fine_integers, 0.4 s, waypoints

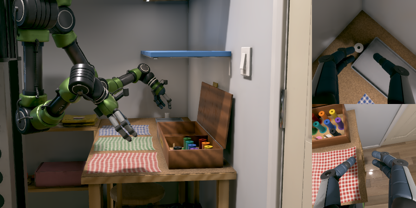R 394 -358 145, 61 -4 -79, -8 -100 -1, 38, tips 0 -29 146, 12 27 146, -12 27 147. L 603 607 89, 41 29 -87, 58 -81 0, 43, tips 0 31 145, 12 -30 147, -12 -30 147. Base. Camera 383 -1587 410, 7 99 -14, 100 -8 -1
39424,-35775,14516,29494,-1207,10133,3824,0,-2856,14584,1152,2659,14639,-1151,2696,14687,60308,60749,8898,-27573,-8847,-7367,4347,0,3089,14530,1152,-2962,14683,-1151,-2974,14653,0,0,0

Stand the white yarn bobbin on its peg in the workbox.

39421,-35784,14512,29498,-1215,10137,3826,0,-2862,14580,1151,2719,14633,-1152,2745,14686,60435,62814,8758,-27468,-8989,-7339,4338,0,3075,14501,1151,-2972,14677,-1152,-2984,14646,3,7,-2
